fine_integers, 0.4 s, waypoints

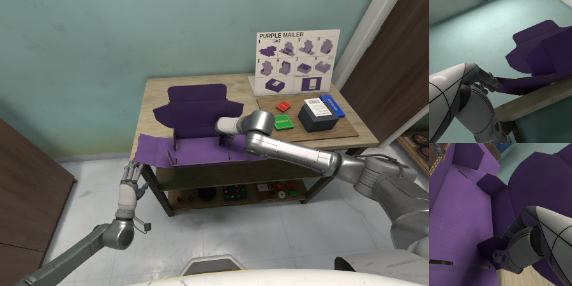R 628 -89 861, 36 0 -93, 42 89 16, 0, tips 18 45 132, 18 57 135, 7 49 68, -11 47 60. L 513 239 804, 90 -27 -34, -36 -3 -93, 104, tips 9 10 133, 25 -111 135, 7 -112 136, -12 -113 131. Base. Head -5 52. Camera 126 -6 1477, 61 -6 -79, -9 -100 0
62848,-8925,86052,6505,27084,1181,0,1787,4518,13183,1776,5719,13517,688,4871,6803,-1089,4666,5996,51265,23878,80383,-13989,16416,-12698,10370,873,1037,13274,2454,-11106,13506,655,-11249,13583,-1166,-11293,13090,0,0,0,-917,9146

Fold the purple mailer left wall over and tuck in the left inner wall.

62924,-8897,85357,6521,27233,1058,0,2035,7148,11867,2484,2482,11696,678,4834,6771,-1086,4738,5953,51210,21356,84816,-14417,17846,-12655,10370,895,978,13259,2474,-11261,13490,656,-11261,13488,-1165,-11305,13088,-6,6,-2,-913,9145
